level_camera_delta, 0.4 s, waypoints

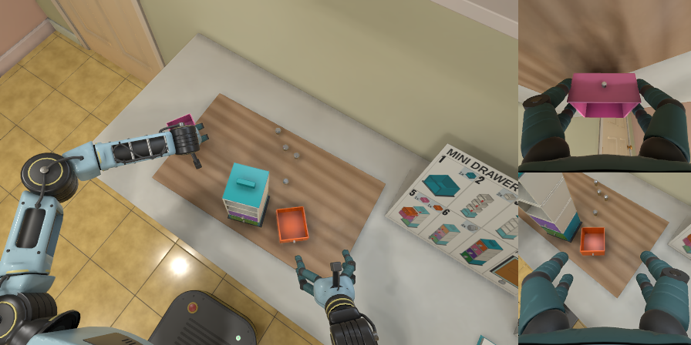R 149 814 83, -7 73 68, 99 -1 11, 97, tips 18 -57 131, 19 56 131, -19 56 131, -19 -57 131. L -235 938 483, -20 86 47, -91 2 -42, 78, tips 19 47 131, 19 -48 132, -19 -48 131, -19 47 131. Base. Camera 1855, 0 93 36, 100 0 0

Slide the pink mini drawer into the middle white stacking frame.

R508504504500500501500r500500500 L506504504500500501485t500484500i500525499m500525499r500476498 B485511500
